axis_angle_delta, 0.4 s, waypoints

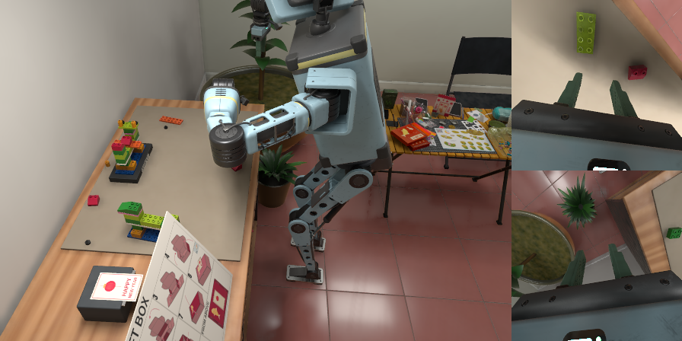R 338 -296 202, 0 0 -100, 19 98 0, 39. L 382 189 83, 1 1 -100, -53 85 0, 47. Base. Camera 77 1271 963, 13 -72 -68, -98 -18 1

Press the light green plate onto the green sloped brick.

right position: 0.0 0.0 0.0
left position: -2.7 -6.0 -2.6; rotation: -0.08 0.03 1.00 6.4
